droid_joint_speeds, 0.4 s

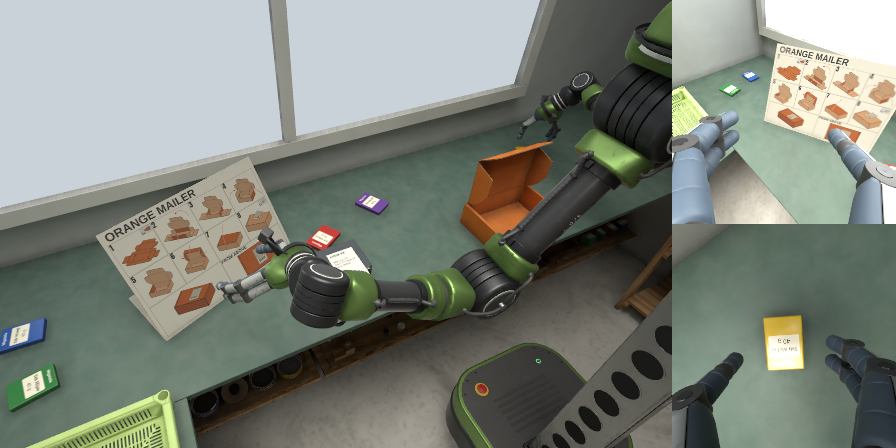R joints 18 27 74 39 -84 93, 678 -345 893, 22 -8 -97, -41 -91 -1, 91, tips 0 -54 146, 12 53 147, -12 53 147. L joints 88 29 89 69 -101 44, 296 833 1102, 65 58 -49, 65 -76 -3, 98, tips 0 58 146, 12 -57 147, -12 -57 147. Torso joints 656. Base. Camera -227 883 1685, 66 -30 -68, -41 -91 0

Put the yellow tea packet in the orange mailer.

[0.00, 0.03, -0.03, -0.01, -0.01, 0.02, 0.28, 0.000, 0.000, 0.000, 0.000, 0.000, 0.000, 0.000, 0.000, 0.000, 0.00, 0.00, 0.00, 0.00, 0.00, 0.00, 0.22, 0.000, 0.000, 0.000, 0.000, 0.000, 0.000, 0.000, 0.000, 0.000, 0.000, 0.000, 0.000, 0.000]
